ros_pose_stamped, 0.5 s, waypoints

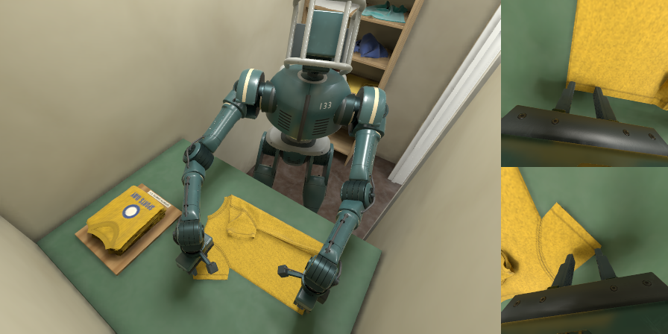R 611 -231 814, 1 0 -100, 94 -33 1, 38. L 623 107 812, 1 -1 -100, -94 33 -1, 35. Base. Camera 896 -16 1633, -67 -14 -73, -24 97 3
right_pose: {position: {x: 0.6109, y: -0.2306, z: 0.8138}, orientation: {x: 0.815, y: 0.580, z: 0.002, w: 0.003}}
right_gripper: {position: 0.0382}
left_pose: {position: {x: 0.6234, y: 0.1070, z: 0.8125}, orientation: {x: -0.580, y: 0.815, z: -0.004, w: 0.001}}
left_gripper: {position: 0.0350}
base: {forward: 0.0000, left: 0.0000, turn_left: 0.000}

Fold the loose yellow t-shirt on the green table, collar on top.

right_pose: {position: {x: 0.6155, y: -0.2326, z: 0.7979}, orientation: {x: 0.813, y: 0.582, z: 0.002, w: 0.004}}
left_pose: {position: {x: 0.6332, y: 0.1030, z: 0.7973}, orientation: {x: -0.577, y: 0.817, z: -0.004, w: 0.001}}
base: {forward: 0.0001, left: 0.0000, turn_left: 0.000}
